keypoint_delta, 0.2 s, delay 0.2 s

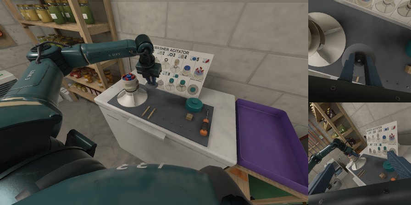R 373 127 140, -52 7 85, 81 36 47, 110. L -13 320 491, 12 95 29, 93 0 -38, 21. Camera 1350, 0 70 72, 100 0 0

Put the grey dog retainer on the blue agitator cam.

R500500500 L423470541491500502510500495
